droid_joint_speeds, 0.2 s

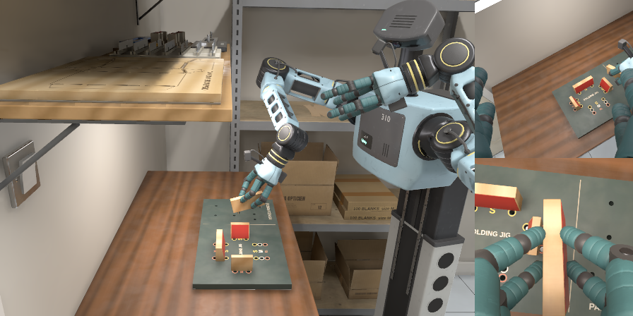R joints 111 25 -119 120 -116 72 19, 469 -72 122, 53 -9 -85, -13 -99 2, 10, tips 19 -14 130, 19 13 130, -19 18 130, -19 -14 131. L joints 45 72 16 139 -81 84 -78, 377 213 458, 75 -47 -45, -62 -74 -26, 112, tips 19 66 131, 19 -66 131, -19 -66 131, -19 66 131. Torso joints 771. Base. Camera 782 921 635, -25 -90 -35, -96 26 2

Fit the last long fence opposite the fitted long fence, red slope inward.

[0.09, 0.13, -0.14, 0.20, -0.38, -0.56, -0.65, 1.00, 0.000, 0.000, 0.000, 0.000, 0.000, 0.000, 0.000, 0.000, 0.000, 0.000, 0.000, 0.000, 0.02, 0.01, -0.02, 0.00, 0.01, -0.01, 0.00, 0.00, 0.000, 0.000, 0.000, 0.000, 0.000, 0.000, 0.000, 0.000, 0.000, 0.000, 0.000, 0.000, -0.002, 0.000, 0.000, 0.00]
